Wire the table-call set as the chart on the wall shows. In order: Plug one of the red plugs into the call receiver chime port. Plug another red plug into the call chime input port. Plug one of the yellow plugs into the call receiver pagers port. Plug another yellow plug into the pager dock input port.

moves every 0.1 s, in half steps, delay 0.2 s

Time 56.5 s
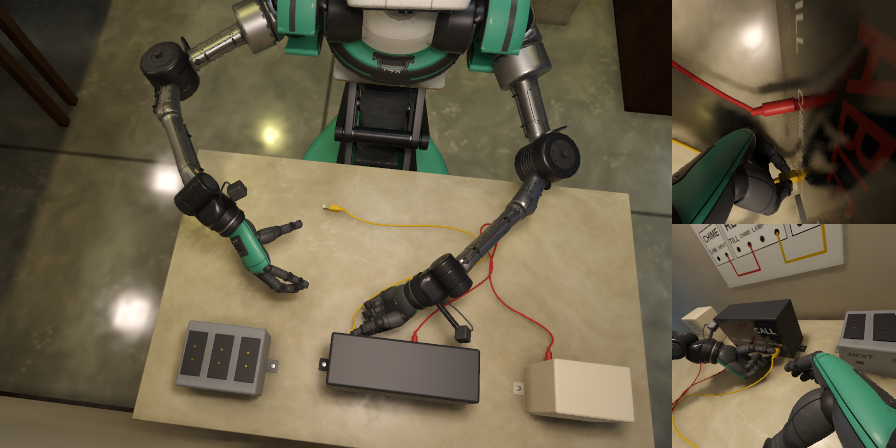C570 R475729320580558516509516402096t515488623i521606624m504606625r487607622l472604602e405715414 L502748286409508459494400492000t512460622i516440626m507455563r490457556l478458551e598725368

L506496501t501502500i500499499
L517496507t501503500i500500499
L530490514t501507500i500497499m500500502r500501501l500501501
L537480519t502507501r500500503l500500503e540490512
L533460521t502506502i500499500m499501507r500502506l500501503e539480510
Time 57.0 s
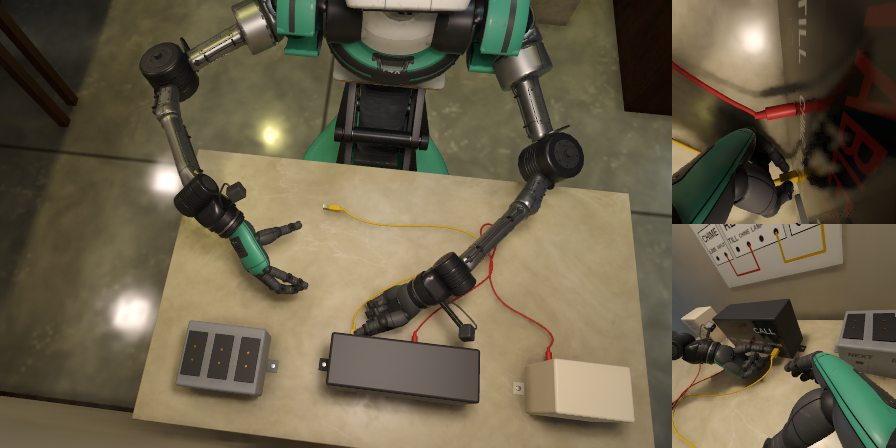C570 R474729319580558517509516402096t515488623i521606624m504606625r487607622l472604602e405715414 L504747286409507459495400493002t512463622i515436626m507455563r490457556l478458551e600725369

L524438521i500501500m499501504r500501503l501503504e531474506
L514424523t501502501m500502505r500503504l501502504e524470503
L506418523m500501504r500502504l501501504
L502428519
L501448515m500500502
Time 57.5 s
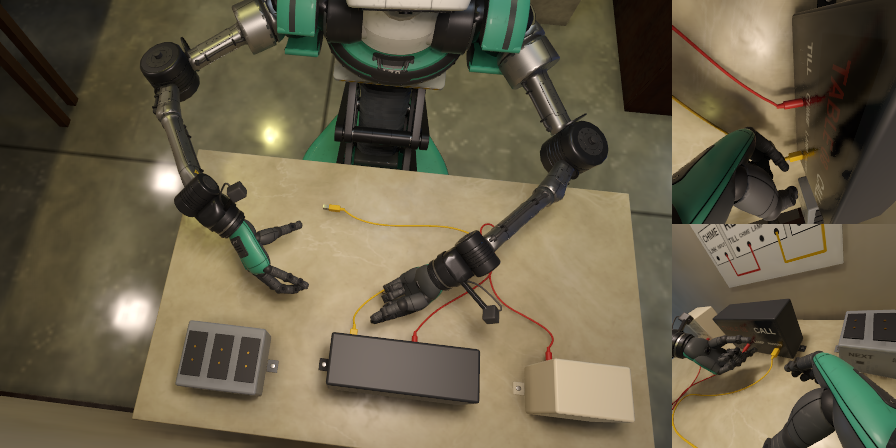C570 R475729319580558517509516402096t515488623i521606624m504606625r487607622l472604602e405715414 L511733292409508459495400493009t514470624i515434625m506457570r490460562l478461557e610719371

L500474508m500499502r500499501l500500501
Lr500499501
L500498500
hold
hold
Lm500500501
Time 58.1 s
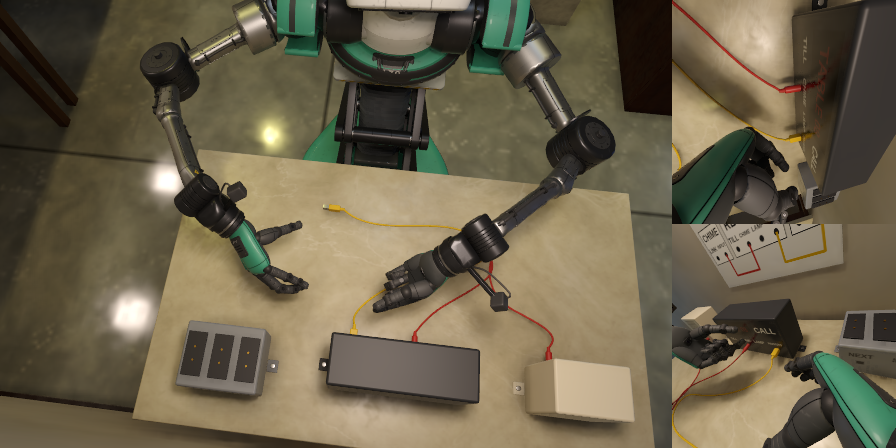C570 R475729320580558517509516402096t515488623i521606624m504606625r487607622l472604602e405715414 L511724295409508459495400493009t515470624i515435625m506457574r490460566l478461559e611715371

B500498500
B500492500
B499484500
B499476500
B499468500
B498461500
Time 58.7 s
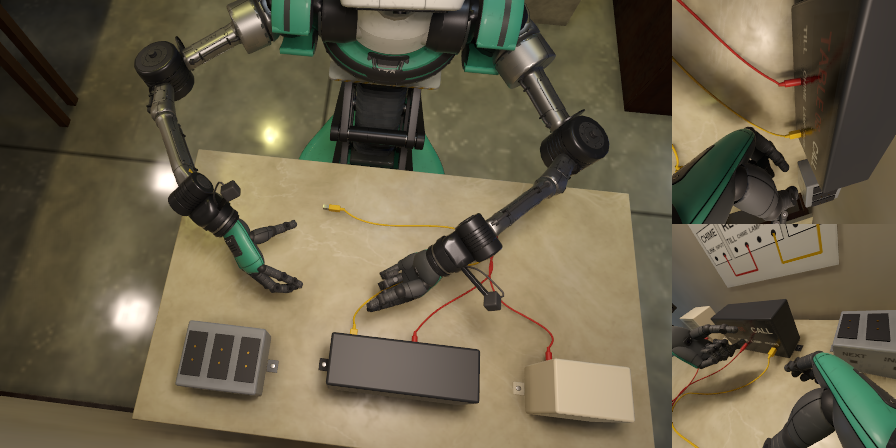C570 R470729320579558517509516402096t515488623i521606624m504606625r487607622l472604602e402715415 L507724295409507459495400493009t515470624i515435625m506457574r490460566l478461559e607715371

B498455500
B498449500
B498444500
B497441500
B497439500
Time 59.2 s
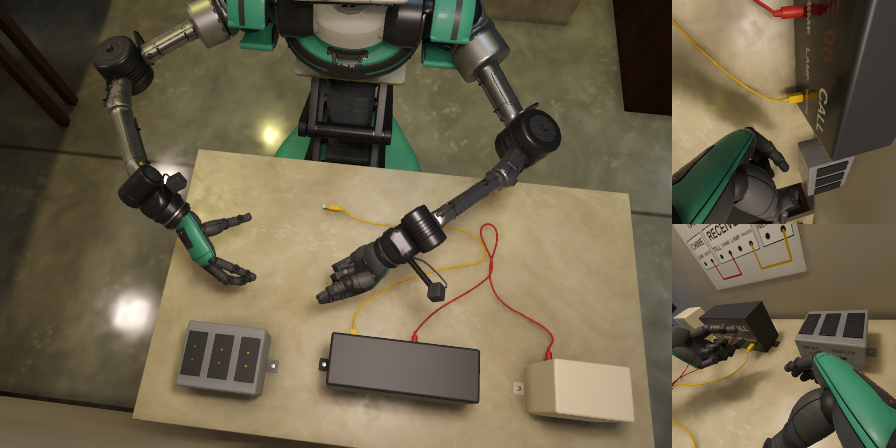C570 R446729324579558517509516402096t515488623i521606624m504606625r487607622l472604602e380715418 L483724299409507459495400493009t515470624i515435625m506457574r490460566l478461559e585715375

B497437500
B498436500
B498437500
B497440500
B497444500
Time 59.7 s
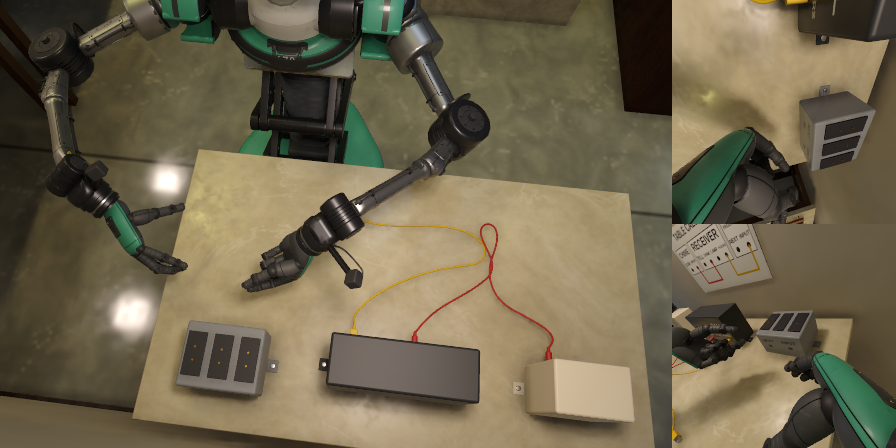C570 R413729329580558516509516402096t515488623i521606624m504606625r487607622l472604602e347715424 L449724305409508459495400493009t515470624i515435625m506457574r490460566l478461559e552715380

B498448500
B498453500
B498459500
B499466500
B499474500
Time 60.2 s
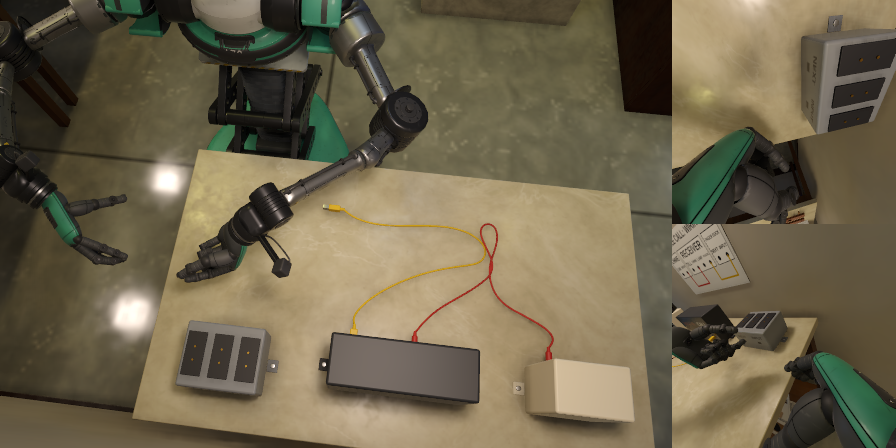C570 R384729334580558517509516402096t515488623i521606624m504606625r487607622l472604602e317715428 L421724309409508459495400493009t515470624i515435625m506457574r490460566l478461559e523715385

B499482500
B500490500
hold
hold
hold
